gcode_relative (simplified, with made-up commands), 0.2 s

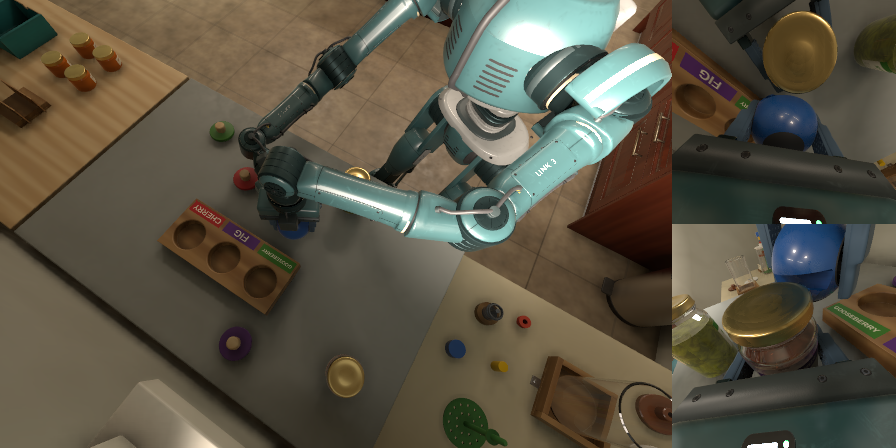R 543 48 914, -18 95 -27, 98 18 0, 70. L 579 86 968, 0 0 -100, -87 50 0, 66. Base. Camera 641 341 1571, -22 -33 -92, -88 47 4

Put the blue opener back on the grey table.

T1 G91 G1 X0.0 Y0.0 Z0.0 A0.0 B0.0 C0.0 S58.2
T2 G91 G1 X0.8 Y2.0 Z-0.4 A0.0 B0.0 C0.0 S54.0
